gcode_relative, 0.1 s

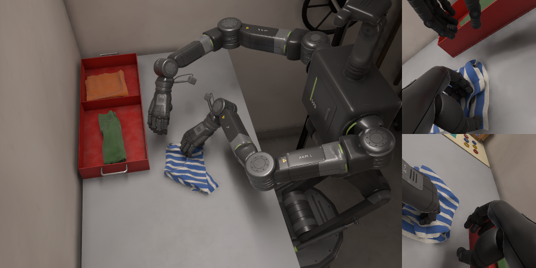R 580 -177 103, 4 10 -99, 37 92 10, 35, tips 15 22 124, 21 72 125, 4 72 125, -12 73 121, -28 75 109. L 486 -123 17, 6 1 -100, -98 -19 -6, 42, tips 15 -19 124, 21 -75 125, 4 -75 125, -12 -76 121, -28 -78 109. Base. Camera 647 752 1234, -13 -60 -79, -98 21 0

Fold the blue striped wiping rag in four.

T1 G91 G1 X0.0 Y0.0 Z0.0 A0.0 B0.0 C0.0 S35.1
T2 G91 G1 X0.5 Y0.2 Z0.2 A0.0 B0.0 C0.0 S40.0
T2 M100 (thumb) -0.4 -3.1 -0.2
T2 M100 (index) 0.1 3.4 -0.3
T2 M100 (middle) -0.1 3.2 -0.1
T2 M100 (ring) 0.1 1.8 0.0
T2 M100 (little) 0.0 2.6 0.0
